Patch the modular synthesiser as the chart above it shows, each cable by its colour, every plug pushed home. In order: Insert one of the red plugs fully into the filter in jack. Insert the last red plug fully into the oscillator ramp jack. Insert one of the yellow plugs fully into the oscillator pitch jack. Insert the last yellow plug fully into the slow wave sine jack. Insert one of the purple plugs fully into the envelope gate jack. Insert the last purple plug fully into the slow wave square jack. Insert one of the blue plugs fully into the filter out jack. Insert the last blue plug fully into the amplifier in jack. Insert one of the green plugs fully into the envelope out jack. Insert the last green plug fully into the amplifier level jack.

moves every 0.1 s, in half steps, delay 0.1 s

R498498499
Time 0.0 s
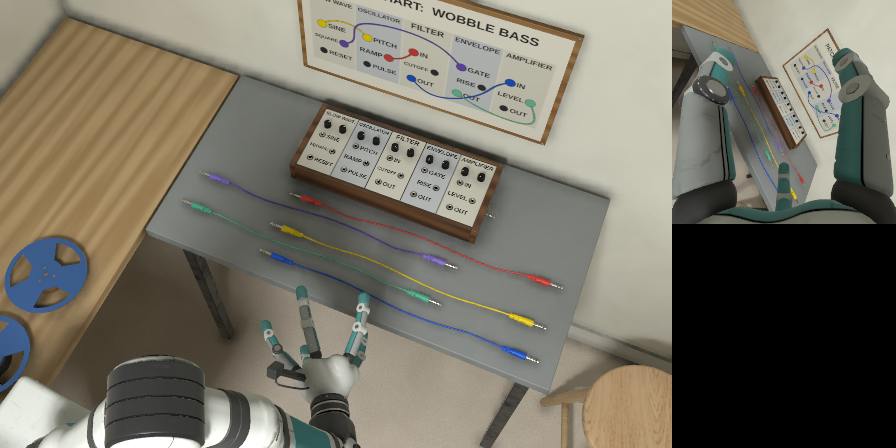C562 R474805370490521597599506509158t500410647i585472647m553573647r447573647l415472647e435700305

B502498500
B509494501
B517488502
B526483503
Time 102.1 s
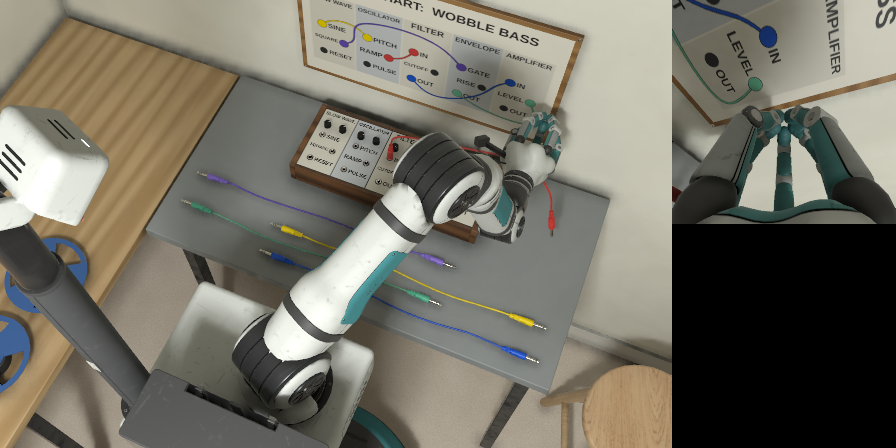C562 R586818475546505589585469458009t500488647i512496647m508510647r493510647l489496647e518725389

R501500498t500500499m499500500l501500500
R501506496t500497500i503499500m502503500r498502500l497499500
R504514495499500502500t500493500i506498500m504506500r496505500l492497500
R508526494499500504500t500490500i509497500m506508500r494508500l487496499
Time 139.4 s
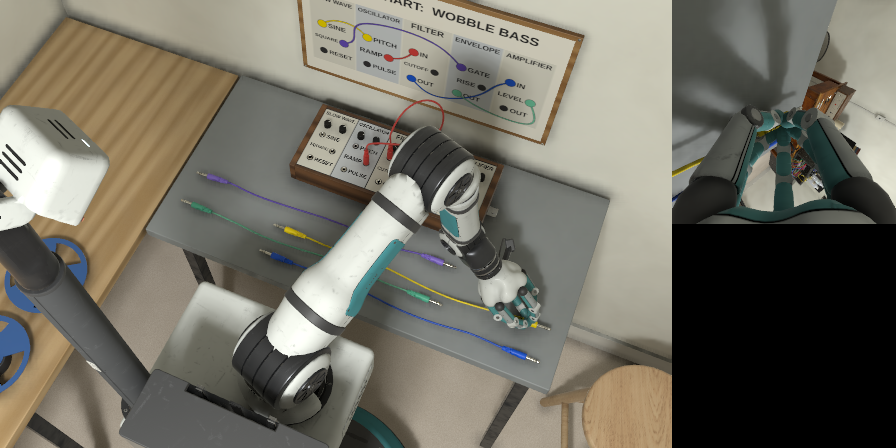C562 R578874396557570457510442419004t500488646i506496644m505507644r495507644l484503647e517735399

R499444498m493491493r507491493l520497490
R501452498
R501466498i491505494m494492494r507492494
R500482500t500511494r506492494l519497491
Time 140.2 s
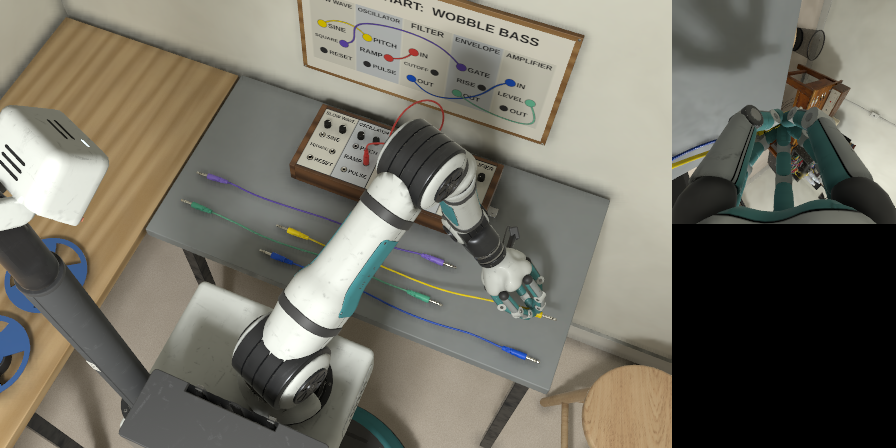C562 R578862396557570457510442419005t500487647i508496644m506507644r495507644l483503647e513724395

R499512498t500511494i491505494m493492494r506492494l519497491
R499528498i490505493m493491493l520497490
R501542498
R500548500
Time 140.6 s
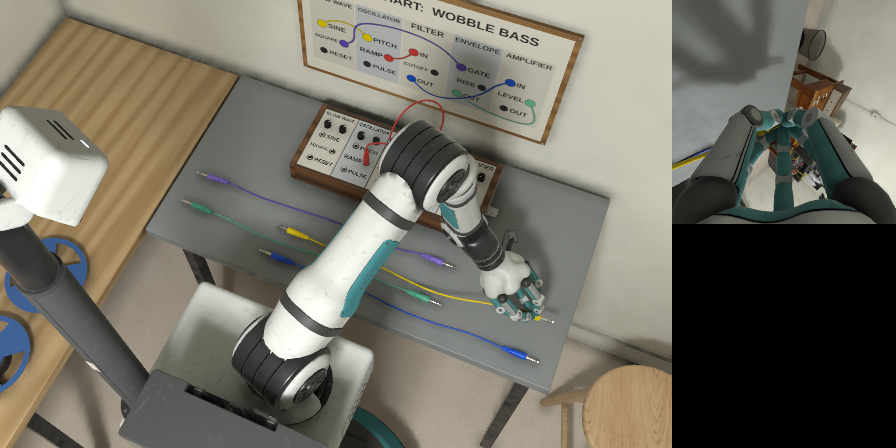C562 R577866396557570457510442419005t500487647i508496644m506507644r495507644l483503647e514727396

R499550498
R498546499
R499532498
R500516500
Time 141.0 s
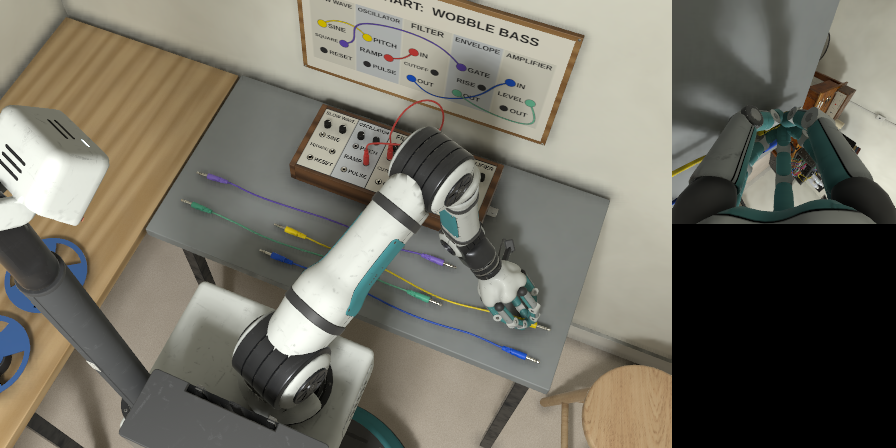C562 R577877396557570457510442419005t500487647i507496644m506507644r495507644l483503647e517736399

hold
R499500498
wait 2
Rt500509495i493504495m495494495r505494495l515498493
Rt500503499i497501499m498498499r502498499l505499498
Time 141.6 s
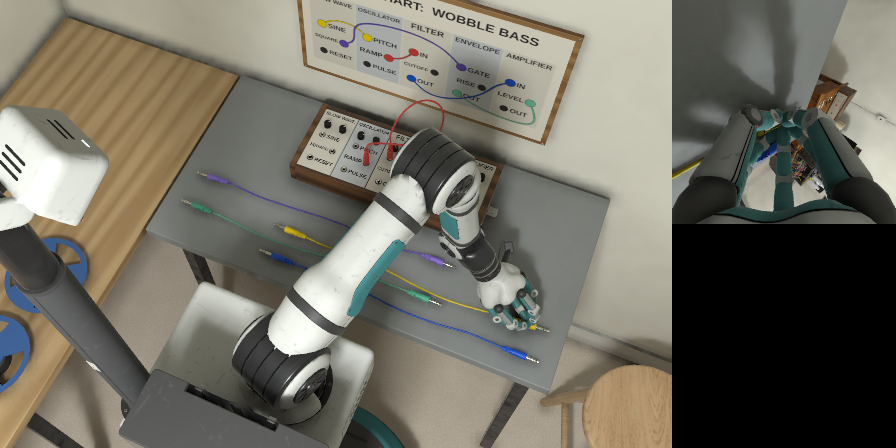C562 R578878396557570457510442419005t500487647i507496644m506507644r495507644l483503647e518737400

Rt500499500i501500500m500501500r500501500l499500500
hold
Rt500499499i500500499m500500499r500501499
Ri500500499m500500499r500501499l501499499
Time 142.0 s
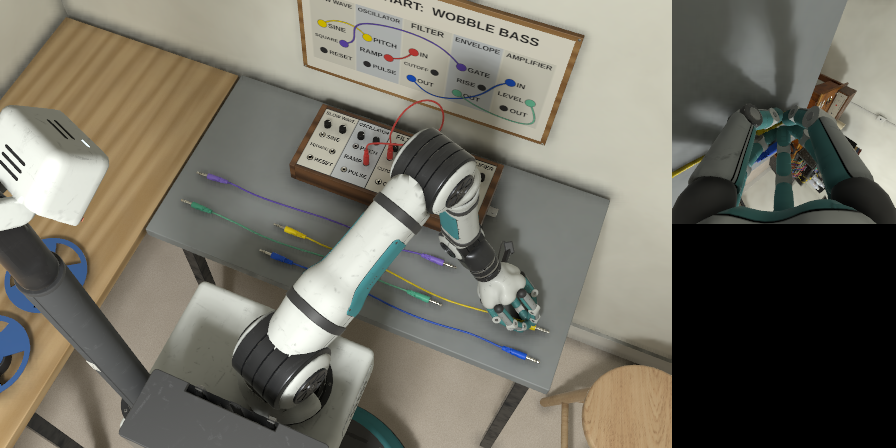C562 R578878396557570457510442419009t500485647i510495645m507509645r494508645l480503648e518737400

Rt500497499i502499499m501502499r498502499l499498499
Rt500493500i507498501m504506501r496506501l496494499
Rt500489500i511497502m506509502r493510502l492493499
Rt500484500i514497502m508512502r492512502l489491499
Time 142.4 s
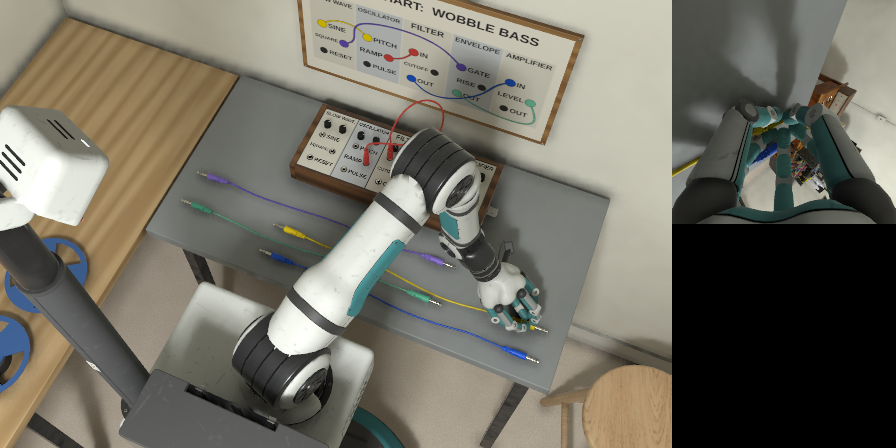C562 R578878396557570457510442419016t500482646i513494645m509512645r491511644l479500647e518737400

Rt500483500i512497501r493510501l489490499
Rt500485502r496506501l490490500
Rt500487503m502503500l491490501
R498502499t500495504r499502501l497494503
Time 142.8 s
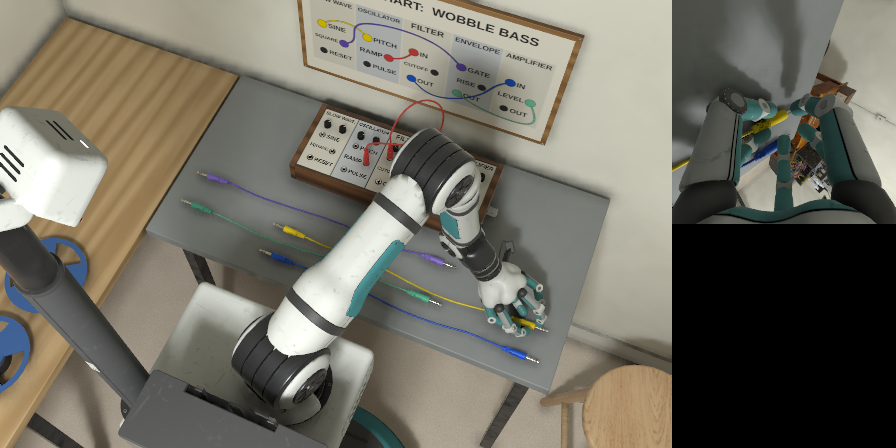C562 R578877396557570457510442419039t500473643i526491646m516522646r484522646l473495643e518737400

R498498499t500497503l498496503
R498488499t500498503l499497503
R498476499t500498501i497502499m498497499r502497498l500498500
R499456498501500498500t500506498i488504495m493490495r507489495l510502496
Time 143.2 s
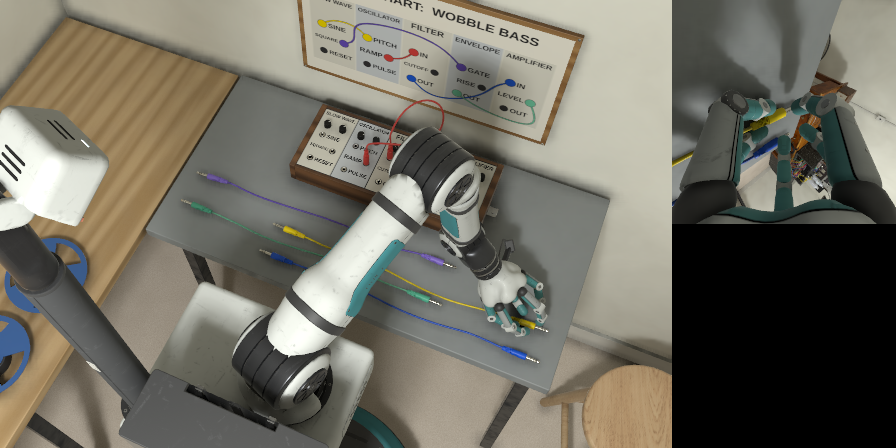C562 R578876396557570457510442419042t500470646i527491646m517523646r483523647l471491646e518736399

R497444497t500513494i481507490m488483490r512483490l518505491
R491440495t500498502i504499502m502503502r498503502l498499502
R488444492t500495503r494509504l493498504
R486452492m508511506
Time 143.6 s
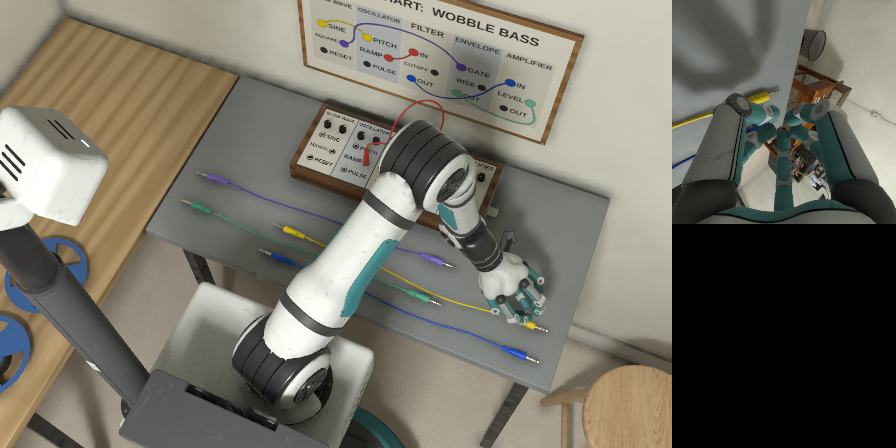C562 R576864396558570457510442419025t500475645i518494643m511515643r489515643l480493643e514727396

R485462494i506498502
R491476495
R497486497
hold
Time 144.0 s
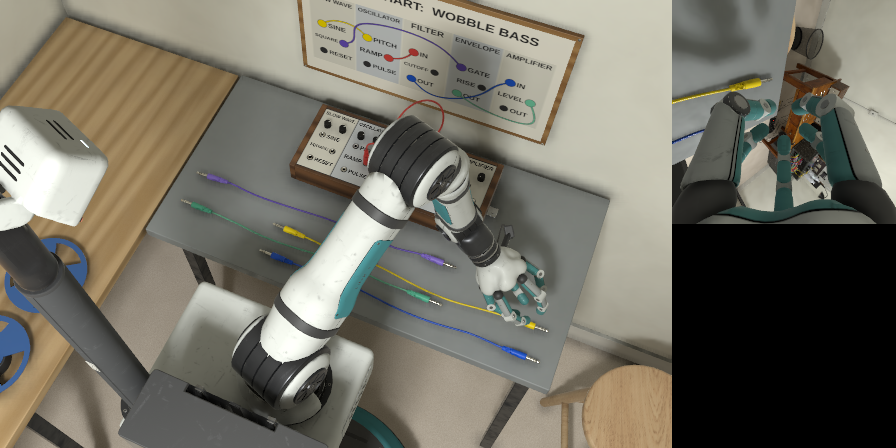C562 R574857394558570457510442419041t500471647i527491647m517523647r483523646l473491646e510720393

hold
R499498498
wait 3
R507518498
R515538498500498500500
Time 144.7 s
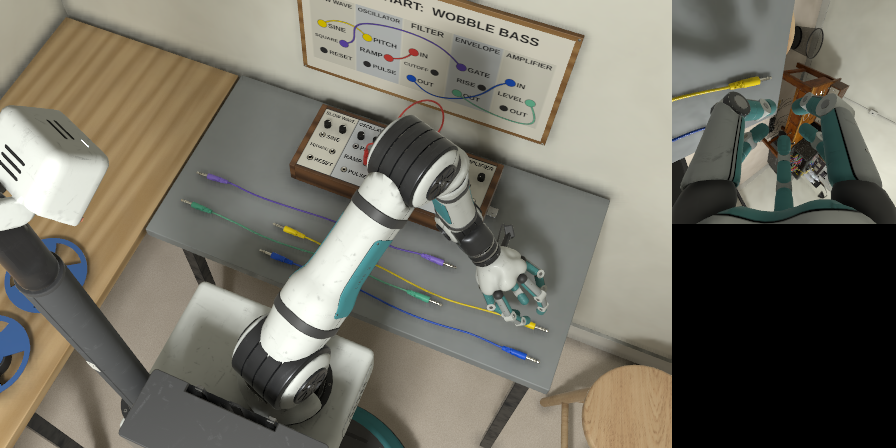C562 R574857394558570457510442419041t500471647i527491647m517523647r483523646l473491646e509719392

R520560497500496500500
R518572497500496500500
R509566497
R501548498
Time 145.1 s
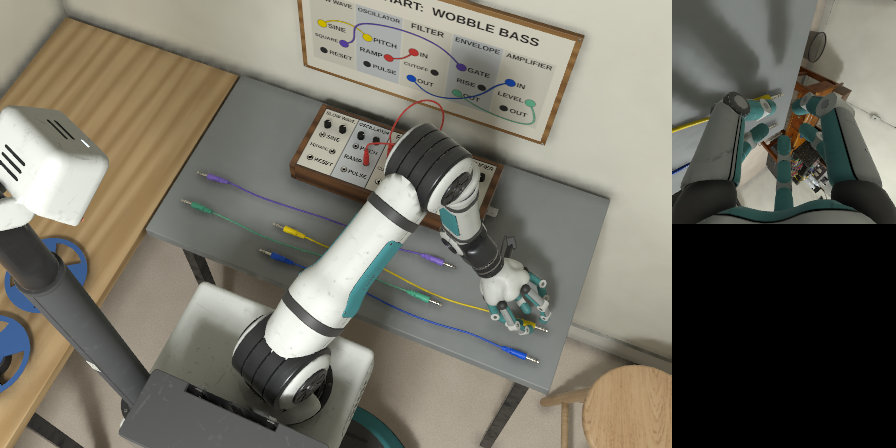C562 R578871394558570458512442420041t500471647i528491647m517523647r483523646l473491646e516729396

R498530499
R498516499
hold
hold
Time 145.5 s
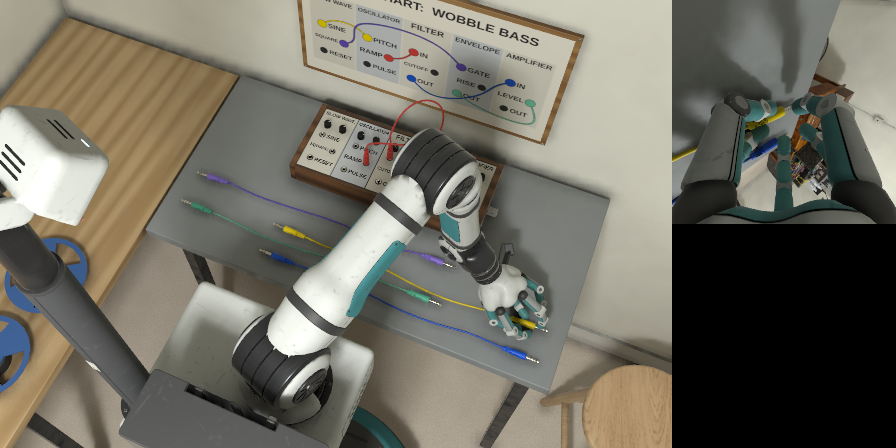C562 R578877394559569458512442420040t500473646i528491647m517523647r483523646l474492646e518736399

Rt500498501
Rt500497501l498498501
R499502498t500499501i498501500m499498500r501499500l500499501
R499506498t500503501i495502500m497496500r503496500l503500501
R499512496t500507501i492503500m495493500r505494500l507501501
R499512496t500508501i490503500m494491500r506492500l509501501
R501512496t500509501i489503500m493490500r507491500l509501501
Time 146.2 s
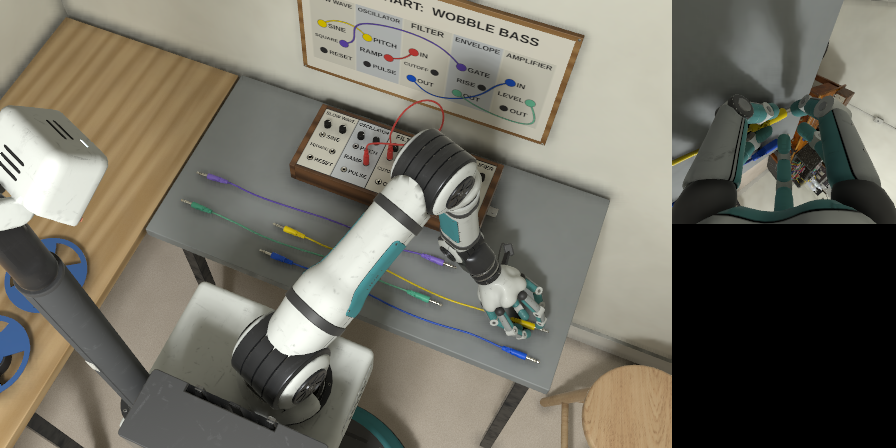C562 R578878394559570458512442419031t500478645i524493647m514520647r485520646l478495646e519737399

R501510496t500501501i496501499m498498499r503496500l504498500
Rt500506497i488504494m493490494r506491495l513498495
Rt500513492i480507487m488483487r511484487l523500487
R500506494t500517490i476508484m485480484r514480484l529501483
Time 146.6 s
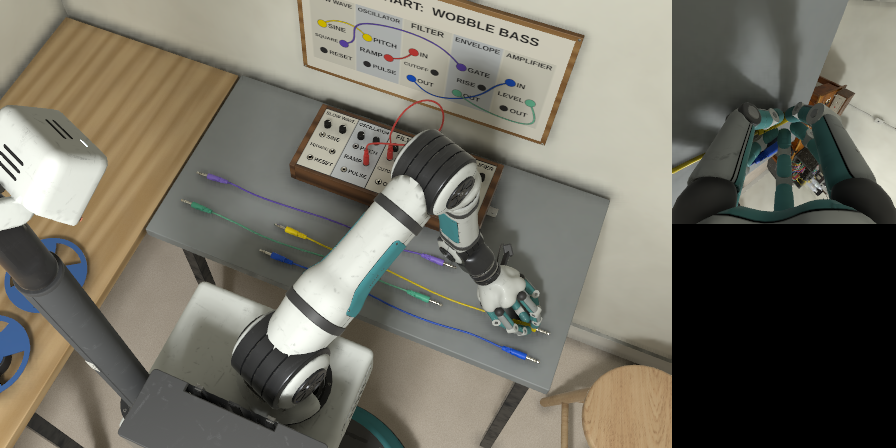C562 R578879395559570458512442419014t500486645i514495646m509512646r491513646l481501646e519738399

Ri482507487m488484487r511485488
Rl527499484
Rm490486488
R500500494
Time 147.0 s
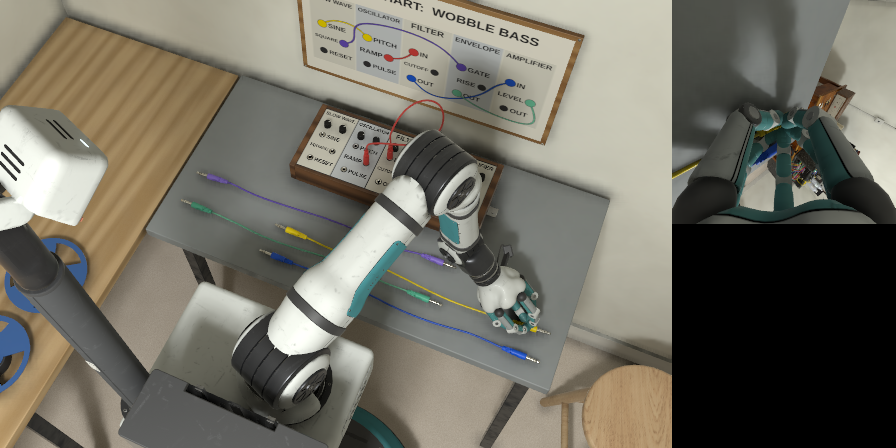C562 R578879395559569458512442419004t500488645i507496642m505506643r494507643l483503645e519738399

R502492494
R501482496
R501466498t500513493i487506491m491488491r509489491l523498487
R499454498t500510495i491505494m494491494r506492494l519497491
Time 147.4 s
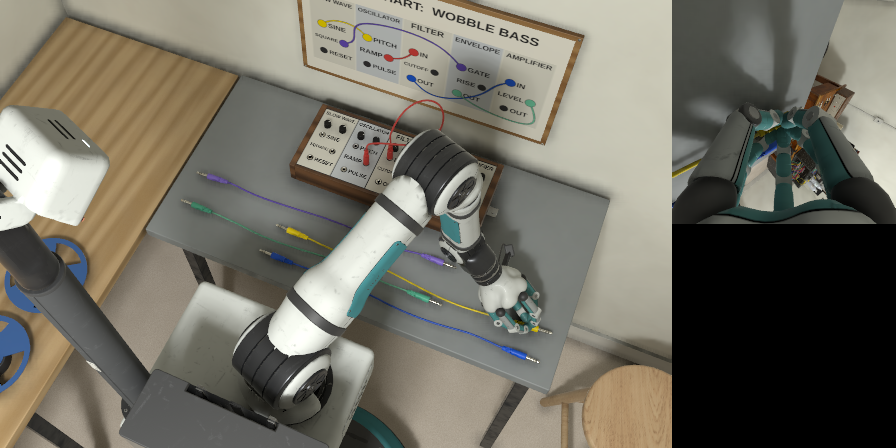C562 R578877394558570458512442419004t500487645i507496642m505506643r494507643l483503645e519736399

R499446498l519497490
R498442499t500511494m493491493
R498452499
R499466498
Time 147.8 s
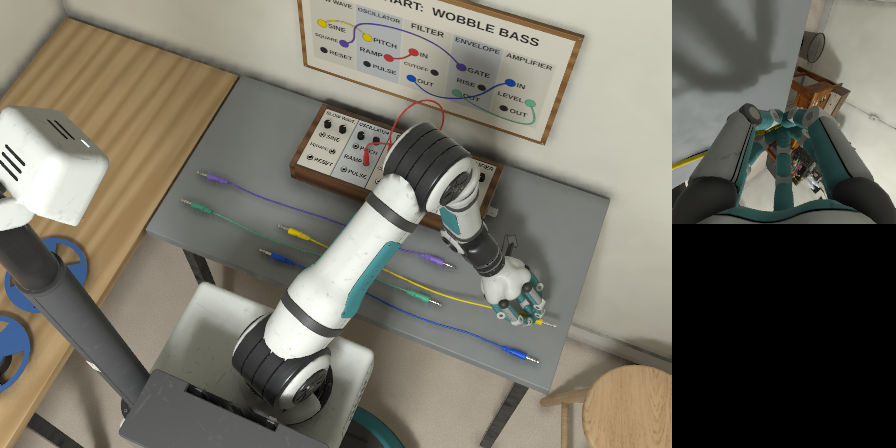C562 R578865394559570459512442419005t500487646i508496643m505506643r494507643l483503646e515727395

R501482498
hold
hold
hold
R499514498
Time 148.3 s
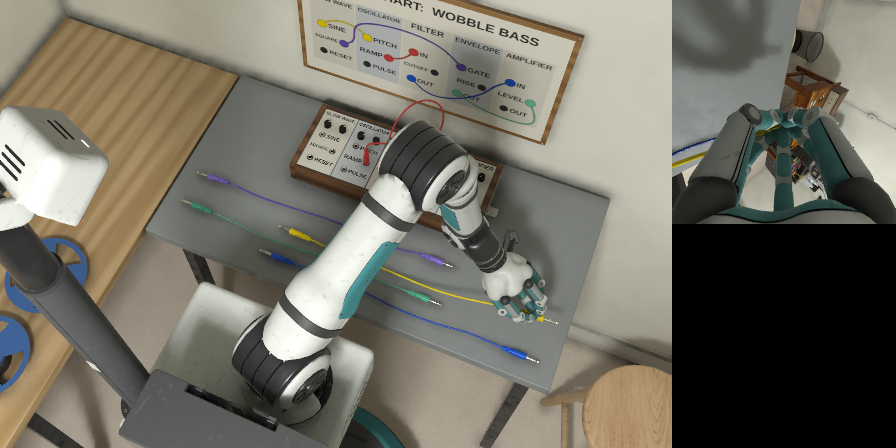C562 R578862394558570458512442420005t500487646i508496643m505507643r494507643l483503646e513724394

R501528498
R500542500
R498550499
R499552498500498500500
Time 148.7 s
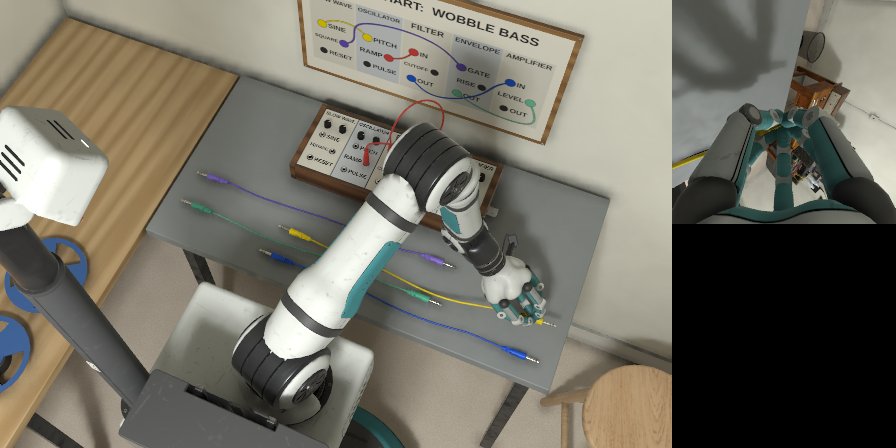C562 R578868394558569458512442420005t500487646i508496643m505507643r494507643l483503646e516729396

R499546498
R499530498
R498516499
hold
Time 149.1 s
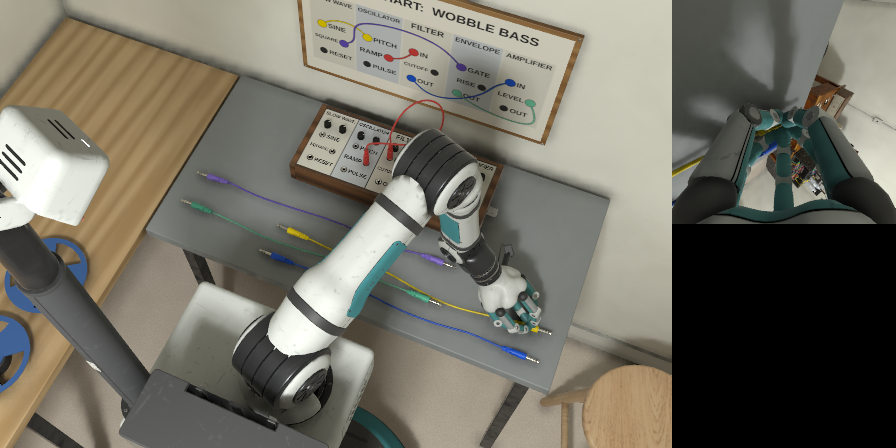C562 R578878394559569458512441420005t500487646i508496643m505507643r494507643l483503646e519737399

hold
R501498498
hold
Rt500509495i492504495m495493495r505494496l515498494
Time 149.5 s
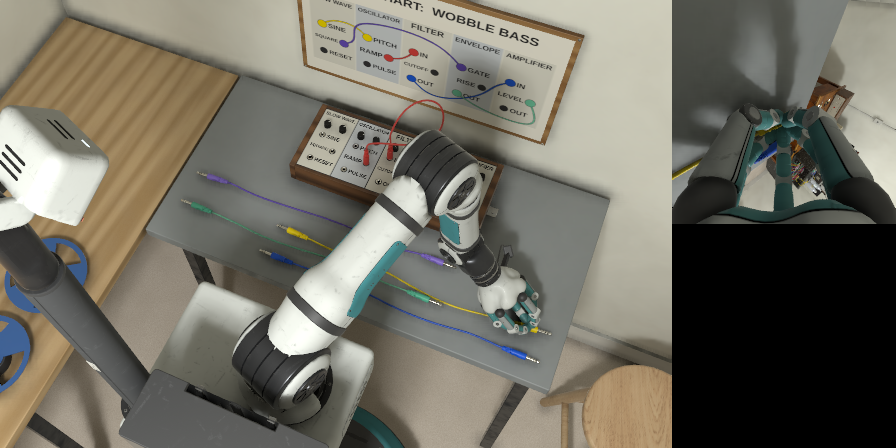C562 R578879394559569459512442420005t500487646i508496643m505507643r494507643l483503646e519737399

Rt500503498i497501498m498498498r502498498l505499498
Rt500499500i501500500m500501500r500501500l500499500
Rr500501500
Rt500499500m500500499r500501500l500499500
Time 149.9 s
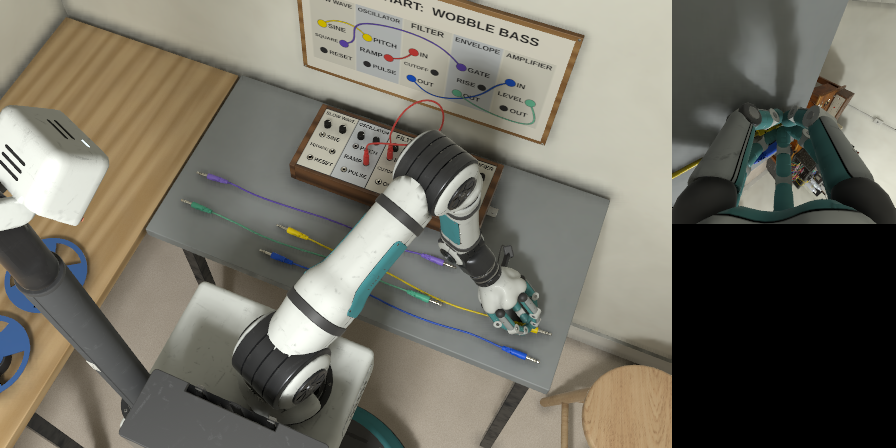C562 R578879394559569459512442420007t500486646i509495644m506508644r493508643l481503647e519737399

Rt500499500i500500499m500500499r500501499l500499499
R498500499t500497500i502499500m501502500r499502500l499498499
Rt500492500i508498501m505507501r496506501l495494499
Rt500486500i513497502m508511502r493511502l491492499
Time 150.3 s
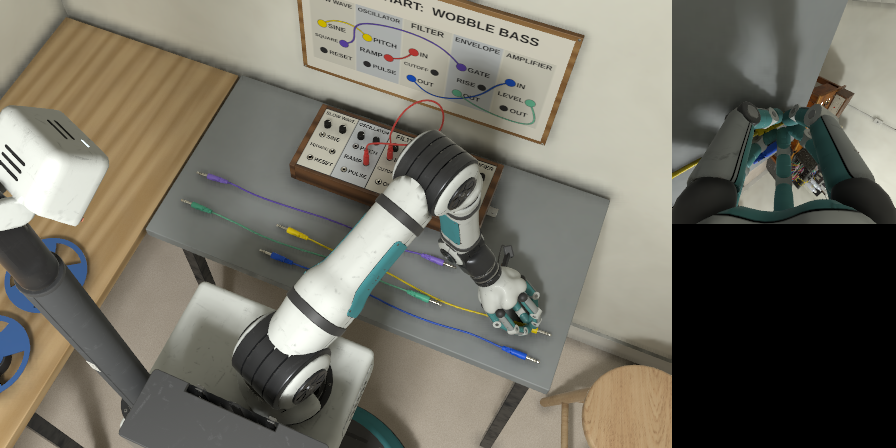C562 R578879394559569459512442420010t500485646i510495644m507509644r492509643l480503646e519737399

Rt500482501i514497502m508512502r492512503l489488500
Rt500482502i511498502m506509502l488487501
Rt500483503l488489502
Rt500485504l489488503
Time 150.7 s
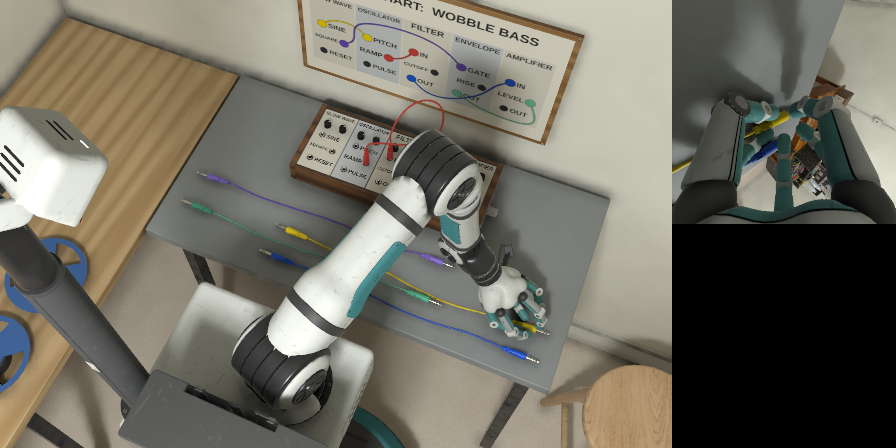C562 R578878394559569459512442420034t500476643i524492646m515521646r485521646l475497643e519737399

R498504499t500493505l496493504
R498500499t500496503i495502498m497495498r503496498l500496502
R498490499t500504500i485505493m491488493r509488493l509500497
R498476499t500511495i478507488m486481488r514481488l520504490
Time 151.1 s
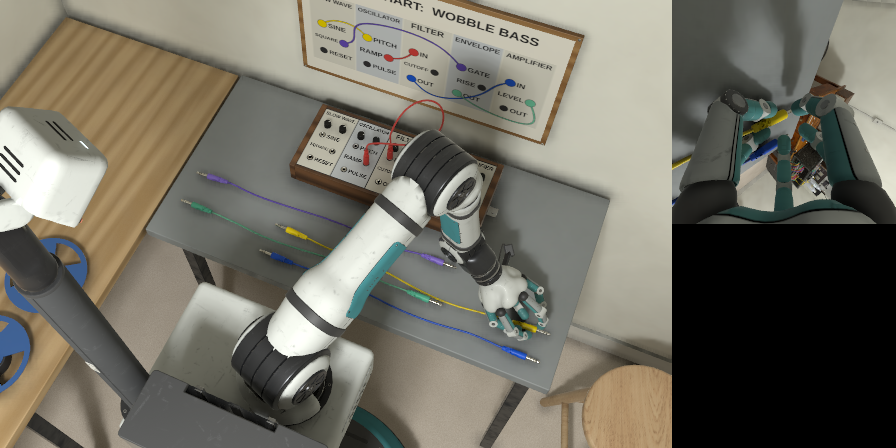C562 R578877394559570459513442420038t500473644i526492646m516522646r484522646l473494645e519736398

R499456498t500513495m489485490r511485490
R497444497t500495504i513495506m508511506r492511506l491497505
R492440493
R488442492
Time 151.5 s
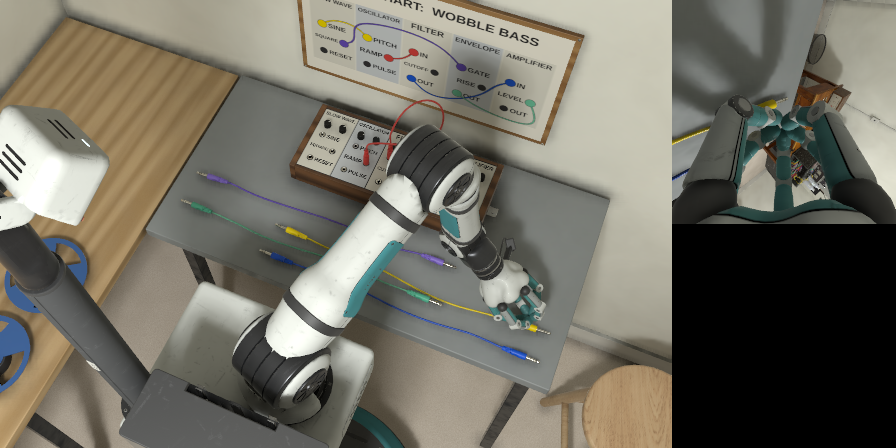C562 R578869394559570459512442420012t500482641i510495639m507509639r493509639l487495639e516729396

R486450492i508498503
R486460492
R491476495
R497488497
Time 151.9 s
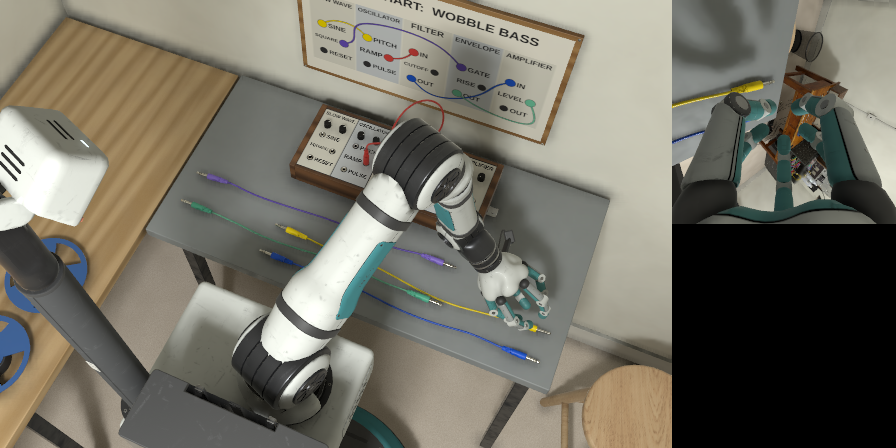C562 R575859393559570459512442420040t500472647i527491647m516523646r484523646l473491646e511720392

R499494498
hold
hold
hold
R507516498
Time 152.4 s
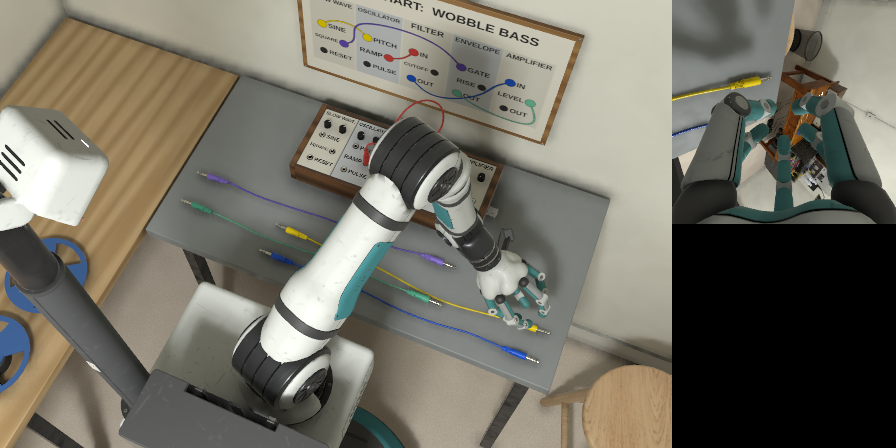C562 R575857393559570459512442420041t500471647i527491647m517523646r483523646l473491646e510719391

R516536496
R520558497500498500500
R517570499500496500500
R511564499
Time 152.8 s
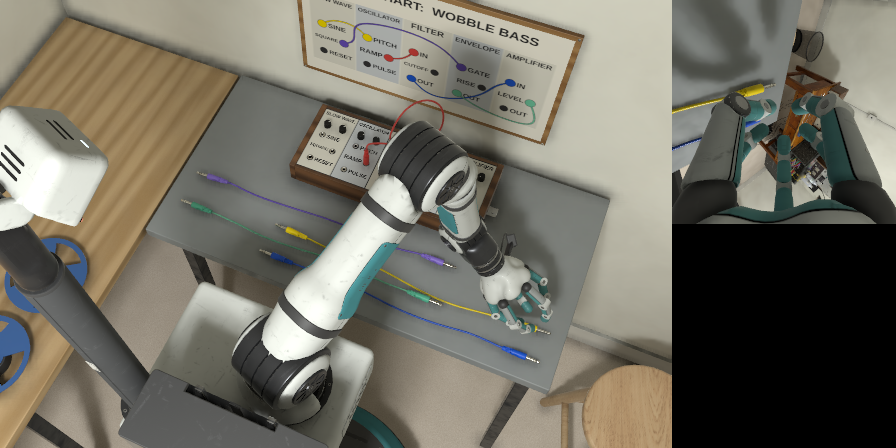C562 R577864392559569459513442420041t500471647i527491647m517523646r483523646l473491646e514725394

R502548499
R499530498
R499516498
hold
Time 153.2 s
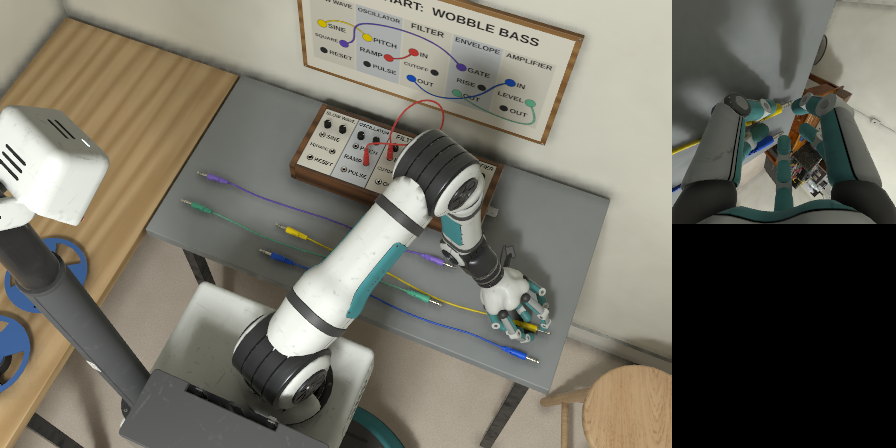C562 R579876392559569459514441420041t500471647i527491647m517523646r483523646l473491646e519735397

R498502499t500499500
hold
Rt500498500
Rt500500501i498501500m499499500r501499500l500499501
R499504498t500504501i495502500m497496500r503496500l504500501
R499510498t500508501i492503500m495493500r505493500l507501501
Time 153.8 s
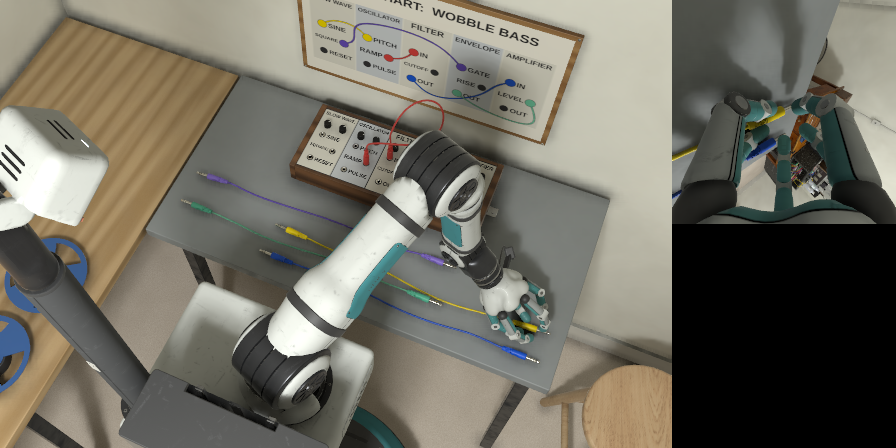C562 R579877392559569459514442420040t500473646i527491647m517523646r483523647l473492646e519735397

R501512498t500509501i490503500m494491500r506491500l509502501
R501510498t500509501i489504500m493491500r507490500l509501501
R501508496t500504501i494502500m497496500r503495500
Rt500505500i494502500m496495500r504495500l507498500
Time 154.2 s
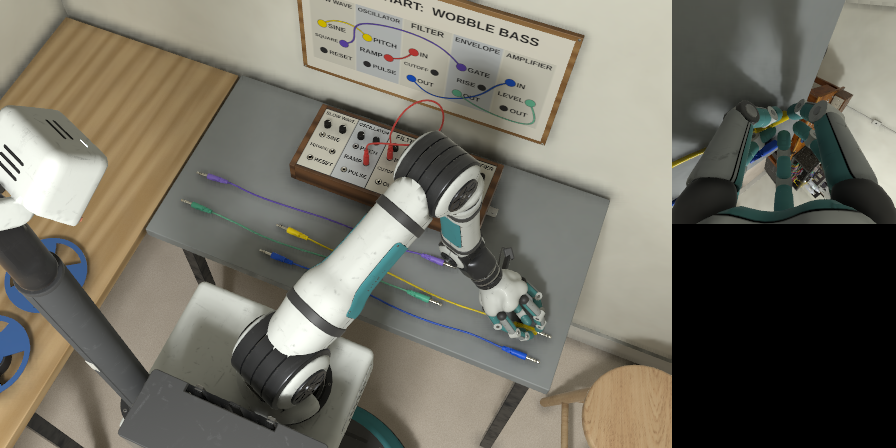C562 R579878393559569460514442420019t500484647i518494647m511515647r489515647l480498647e520737398

R502506494t500504498i495502497m497496497r503496497l508496497
Rt500511494i485505492m491488492r509488492l518499491
Rt500517490i478507485m487482485r513481485l527501484
Rt500518489i478507484m487482485r513482485l529500482
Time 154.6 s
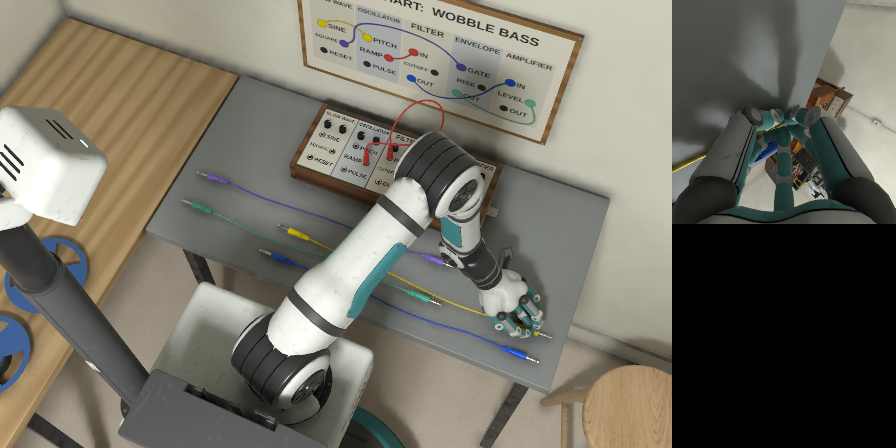C562 R579879393559569460514442420007t500487646i510496645m507509645r494509645l481502647e520737398

Rt500518489l529500482
R499500496r513483485
R499492496
R499480498
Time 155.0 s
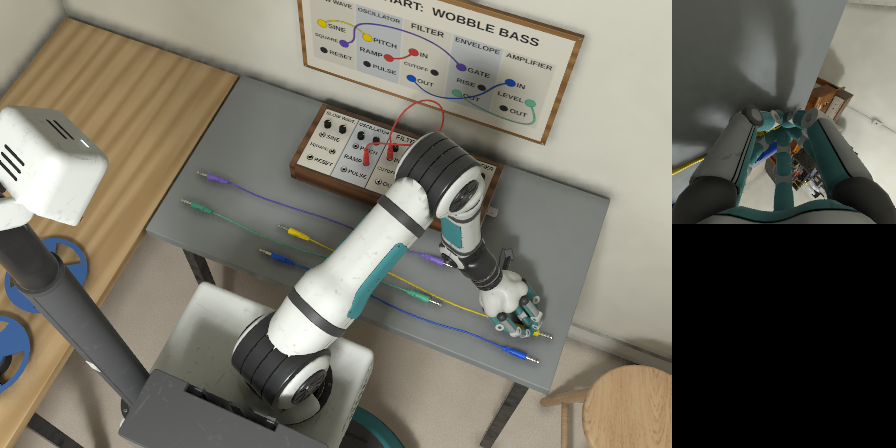C562 R579879393559569459514442420004t500488646i507496644m505507644r494507644l483503646e520737398

R501466498
R500456500t500518489i482507486r512484486l527499484
R499448498
R498442499i483507487m489485488r512485487
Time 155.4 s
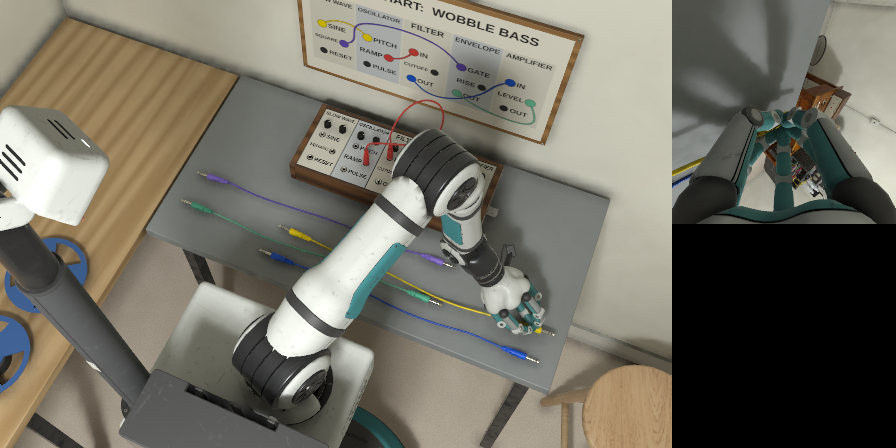C562 R579873392559569459514442420004t500488646i507496644m505507644r495507644l484503646e518732396

R499452498
R501466498t500517489m489486488l526499485
R501482498
Rt500517490i484507488m490486489r511486488l525499486
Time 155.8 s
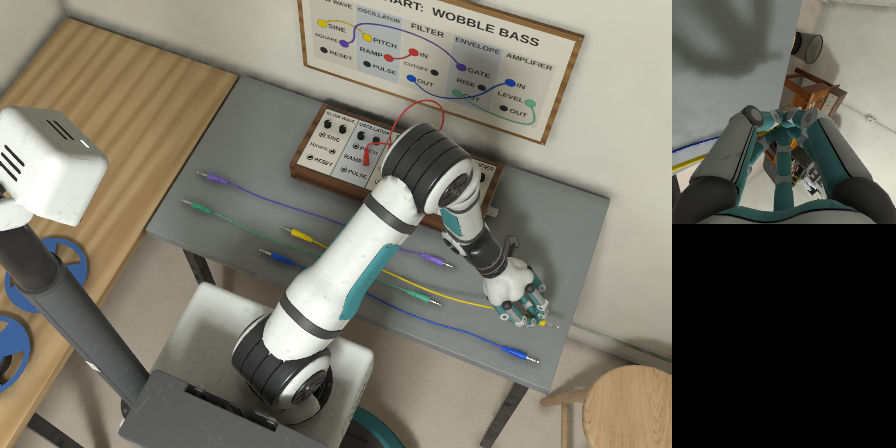C562 R579863392559570460514442420003t500488646i507496644m505506644r495507644l484503646e514724393

hold
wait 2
Rt500516490i485507489m490487489r510487489l524498486
Rt500515491i486506490m491488490l523498487
R496496499502502499500r510487490
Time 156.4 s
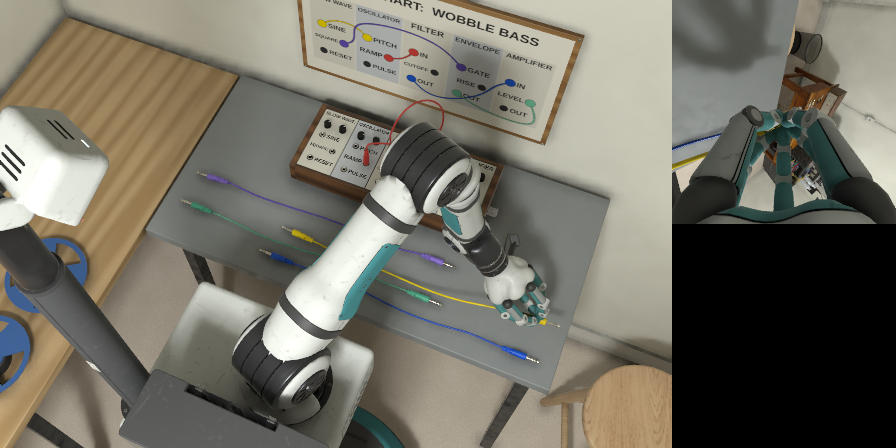C562 R579862392559569459514442420004t500488647i507496644m505506644r495507644l483503646e514723392

R490482499508506494500r509488490
R481462501514512489500m491489491l522498488
R470438502524522484500t500514491i487506490
R460420503531528480500t500514492i487506491m492489491r509489491
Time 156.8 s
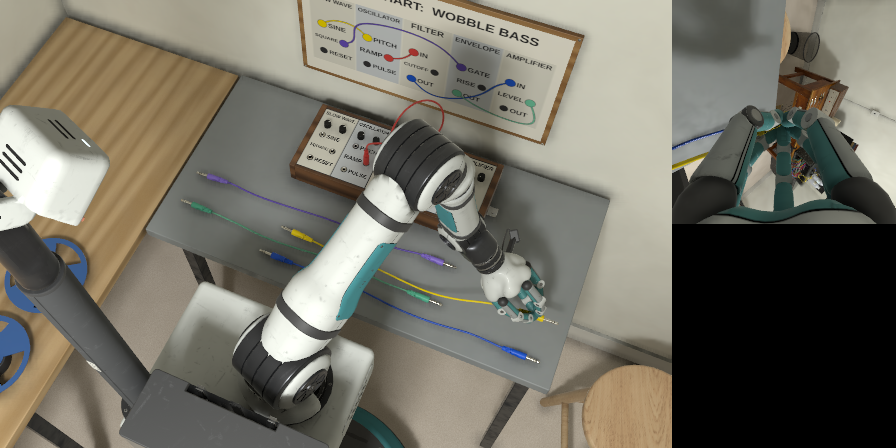C562 R576857393561569461505447415004t500487647i507496644m505506644r495507644l483503647e511720391

R454414507534530477500
R452418515536528477500
R448424528538526478500
R441432543542524479500
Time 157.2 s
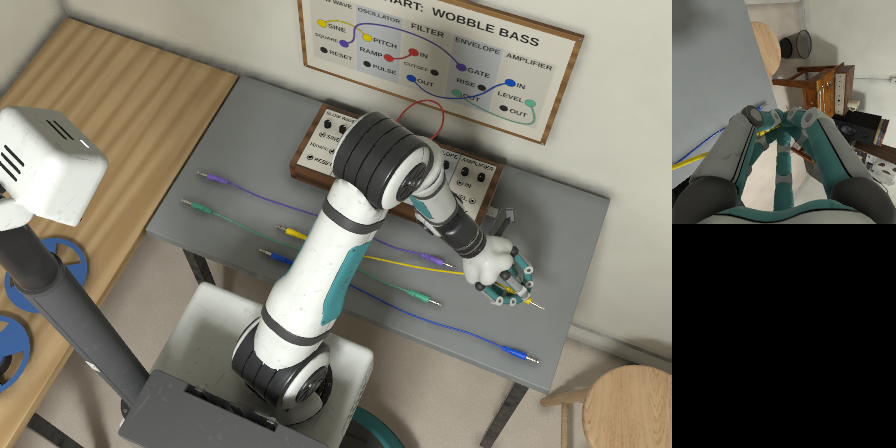C562 R566839396565568466479473406004t500487647i507496644m505506644r495507644l483503647e498706384

R437446558544520480500i487506491m492490492l521497489
R438458569543518481500
R440468576542518485500
R441476580543518488500
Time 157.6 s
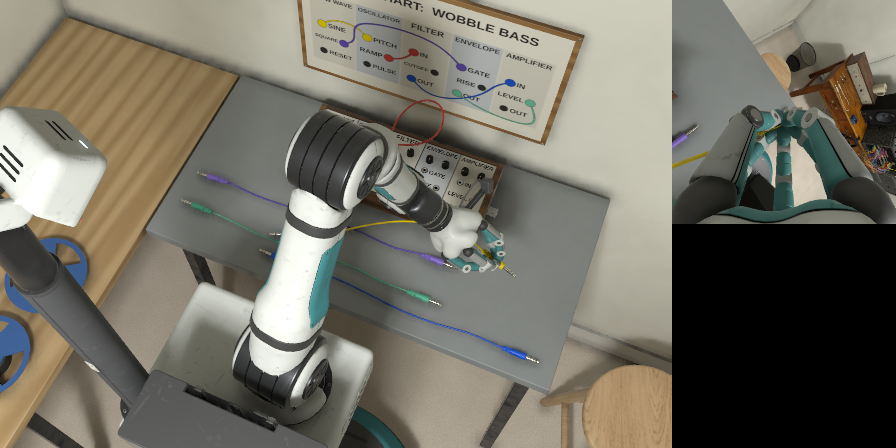C562 R553828410571567478464508407004t500487647i507496644m505506644r495507644l483503647e484697380

R442482583545518490500
R444486583546518493500i488506492r508490492
R445490586545520495500
R445492586545520497500
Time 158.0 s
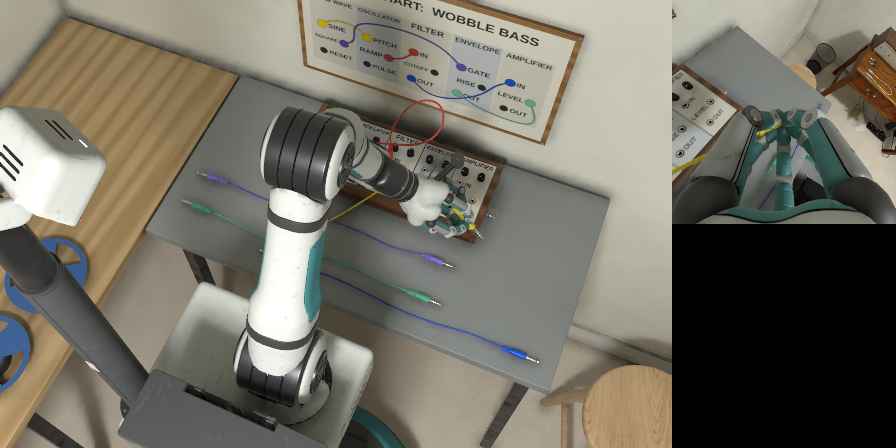C562 R540824429574567491453540421004t500487647i508496645m506506644r495507644l483503647e476696382

R445494586547522497500t500514492
R445496586548522500500
R447500587548524502500
R448500585547524504500
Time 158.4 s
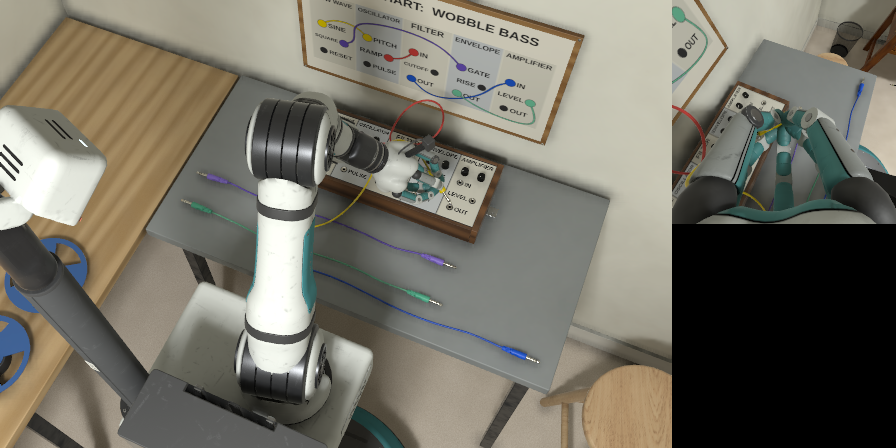C562 R528824449574567502443564448004t500487647i508496645m506506644r495507644l483503647e470698387

R446504584546526505500l520496490
R446506582546526505500
R446510582544526507500
R447516580543526509500
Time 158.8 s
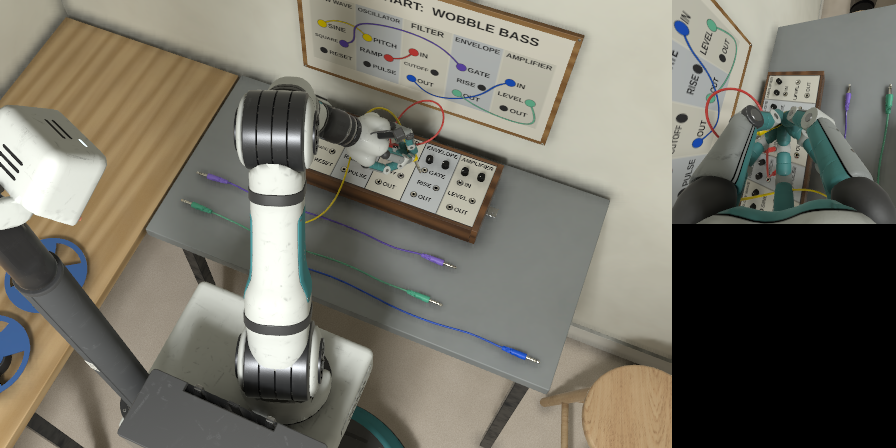C562 R516825468574567510435574485004t500487647i508496645m506506644r495507644l483503647e466703395

R446524578543528509500
R446532576543530511500
R446544569542530513500
R448554564540530512500
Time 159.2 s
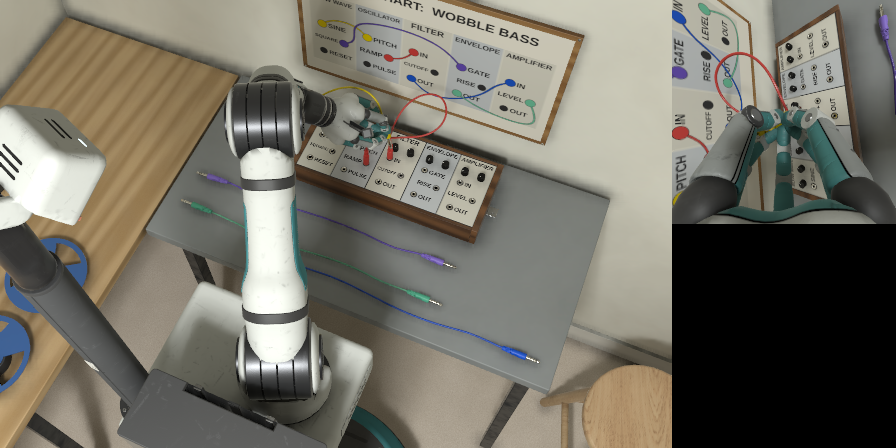C562 R504831485572568516431568523004t500487647i508496645m506506644r495507644l483503647e461711405

R450564556538532511500
R452568550536532513500
R461560539530526511500t500513492m492491492l520498489
R471546527522518509500
